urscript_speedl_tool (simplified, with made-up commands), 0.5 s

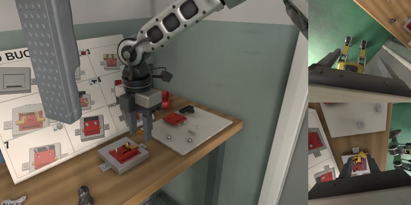R -43 309 482, 0 100 0, 74 0 -67, 41. L -80 49 59, 0 100 0, 45 0 89, 110. Camera 369, -1 42 91, 100 3 0

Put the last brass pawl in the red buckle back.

right: speedl(in_tool([-0.131, -0.040, 0.009, 0.00, 0.01, 1.07]), a=5)
right: rq_move(188)
left: speedl(in_tool([0.000, 0.000, 0.000, 0.00, 0.00, 0.00]), a=5)
left: rq_move(0)
